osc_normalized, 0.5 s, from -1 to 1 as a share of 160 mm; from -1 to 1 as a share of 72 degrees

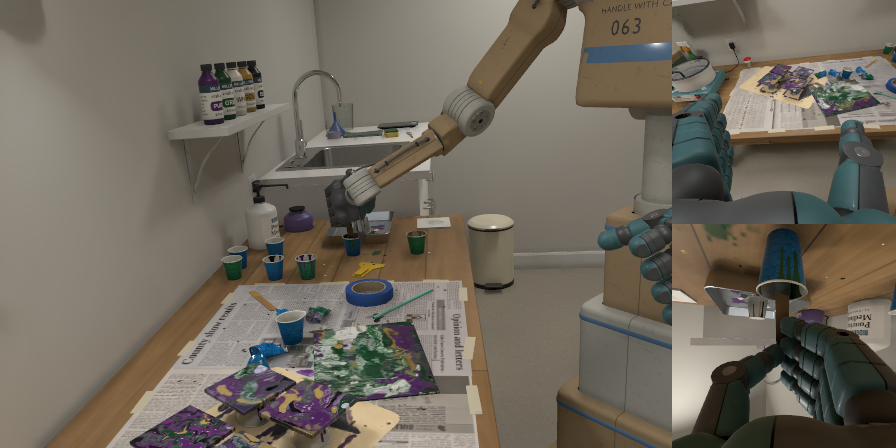R 351 -728 895, -39 -82 -42, 91 -42 -2, 0, tips 0 -12 179, 43 6 183, 14 6 183, -14 6 183, -43 6 183. L 626 266 1057, 68 -61 -41, -70 -71 -9, 156, tips 0 97 180, 43 -93 183, 14 -93 183, -14 -93 183, -43 -93 183. Camera 1302 611 1323, -54 -79 -28, -81 58 -9

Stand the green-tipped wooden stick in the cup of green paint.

[0.001, 0.002, -0.006, 0.000, 0.000, 0.000, 1.00, 0.000, 0.000, 0.000, 0.000, 0.000, 0.000, 0.000, 0.000, 0.000, 0.000, 0.000, 0.000, 0.000, 0.000, 0.000, -0.003, 0.000, 0.001, 0.000, 0.000, 0.000, -1.00, 0.000, 0.000, 0.000, 0.000, 0.000, 0.000, 0.000, 0.000, 0.000, 0.000, 0.000, 0.000, 0.000, 0.000, 0.000]
